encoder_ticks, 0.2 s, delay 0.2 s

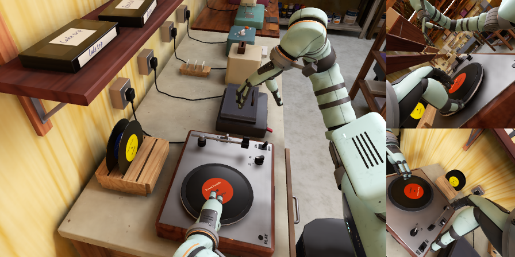R joints 170 77 -92 96 -111 131 -173, 449 -190 281, -18 0 -98, 98 0 -18, 81, tips 13 -10 103, 18 89 104, 3 90 105. L joints 85 49 -21 98 140 -86 -4, 536 38 103, -4 -50 -87, 6 87 -50, 40, tips 13 -11 104, 18 -65 105, 4 -63 105. Torso joints 73. Camera 547 379 678, 10 -74 -66, -99 -14 1
3984,2927,1003,3142,784,3543,85,81,13,-10,103,18,89,104,3,90,105,3018,2604,1805,3160,3643,1064,1997,40,13,-11,104,18,-65,105,4,-63,105,73

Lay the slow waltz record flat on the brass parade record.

3984,2927,1003,3142,784,3543,85,81,13,-10,103,18,89,104,3,90,105,3049,2614,1803,3109,3615,1115,2067,38,13,-14,105,18,-64,105,4,-64,105,73
